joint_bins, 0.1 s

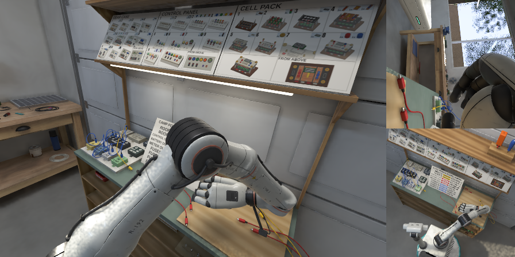R joints 32 37 96 -80 -140 35, 505 -43 119, 30 77 -57, -77 55 33, 10, tips 25 45 154, 25 89 156, 9 62 105, -14 57 94, -30 55 84. Torso joints 489. Base. Camera 13 -280 662, 78 48 -40, 55 -84 6

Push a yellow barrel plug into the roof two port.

128 128 128 128 128 128 18 128 128 128 128 128 128 128 128 128 128 128 128 128 128 128 128 128 118 128
